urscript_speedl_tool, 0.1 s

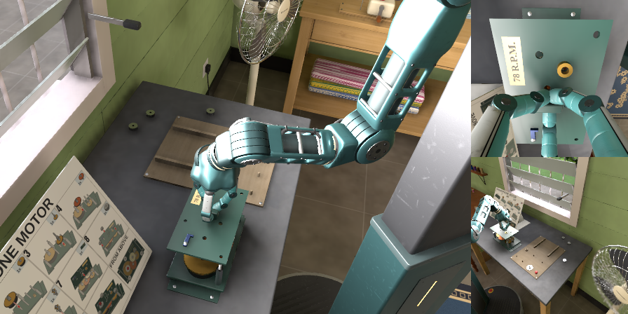R 17 758 614, -1 100 -4, 72 -2 -69, 6, tips 0 -6 150, 5 3 151, -19 11 152. Base. Camera 892, 6 70 71, 100 -9 0

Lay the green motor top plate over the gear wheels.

speedl(in_tool([0.001, 0.002, 0.024, 0.00, 0.00, 0.00]), a=5)
rq_move(230)
set_thumb([0.000, 0.000, 0.000])
set_index([0.000, 0.000, 0.000])
set_middle([0.000, 0.000, 0.000])
set_base([0.000, 0.000, 0.00])
